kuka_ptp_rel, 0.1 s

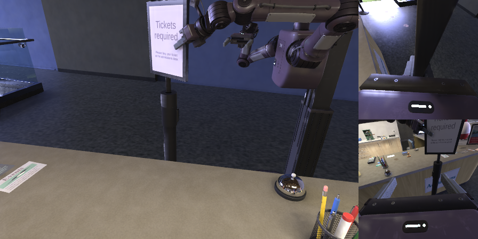R joints 52 40 -19 144 -65 -6 -75, 362 34 1236, 33 91 -24, 94 -34 0, 110. L joints 4 122 -1 95 -15 39 -71, 593 388 1266, 73 -47 -50, -54 -84 0, 16. Torso joints 716. Camera 418 1261 1363, 18 -89 -42, -98 -20 -1

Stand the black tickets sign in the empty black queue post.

L: PTP_REL {A1 0.10, A2 -0.16, A3 -0.23, A4 0.23, A5 0.04, A6 -0.22, A7 -0.16}
L: GRIP(0.0)
